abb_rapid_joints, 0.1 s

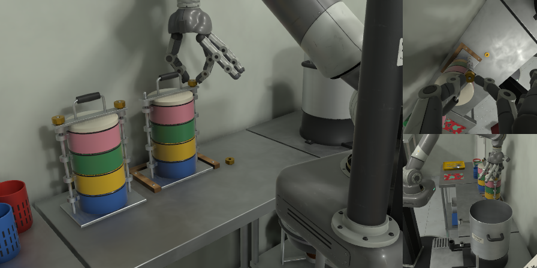R joints -57 38 -66 88 8 93 90, 613 128 265, 0 0 -100, -64 -77 0, 17, tips 0 -21 175, 30 124 157, 0 20 178, -30 125 157. Torso joints 674. Camera -450 570 559, 85 -37 -38, -41 -91 -4
MoveAbsJ [-56.8,38.0,-66.2,87.7,7.7,92.6,89.7], vmax, fine, tool0;
g_MoveTo 17.1;
Set_thumb [0.0,-20.8,175.3];
Set_index [30.3,124.4,156.5];
Set_middle [0.0,19.6,177.9];
Set_ring [-30.3,124.9,156.8];
Set_torso [673.9];

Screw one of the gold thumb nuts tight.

MoveAbsJ [-59.9,43.5,-74.3,87.9,12.8,96.9,112.6], vmax, fine, tool0;
g_MoveTo 16.0;
Set_thumb [0.0,-20.9,176.4];
Set_middle [0.0,18.8,177.8];
Set_ring [-30.3,124.3,156.6];
